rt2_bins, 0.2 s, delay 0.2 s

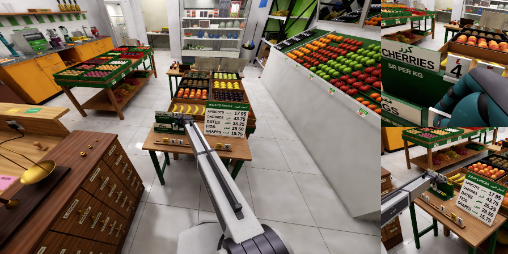R 857 319 105, 10 52 -85, 99 -9 6, 1, tips 15 38 122, 23 54 121, 6 54 123, -8 29 65, -17 31 58. Base. Camera 37 173 838, 73 1 -68, 2 -100 0

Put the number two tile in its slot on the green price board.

0 127 127 125 128 128 128 255 128 128 128 128 128 128 128 128 128 128 128 128 128 128 128 128 128 128
